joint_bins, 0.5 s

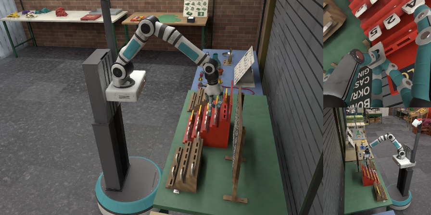R joints 14 30 94 2 45 -10, 658 -146 302, 18 -2 -98, 98 -9 18, 5, tips 0 -10 146, 90 -29 145, 6 8 147, -7 9 146, -90 -30 145. Torso joints 796. Base. Camera 569 -1501 1144, -15 83 -54, 99 15 -5

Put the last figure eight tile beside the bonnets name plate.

94 137 105 120 137 166 0 128 128 128 128 128 128 128 128 128 128 128 128 128 128 128 128 128 128 128
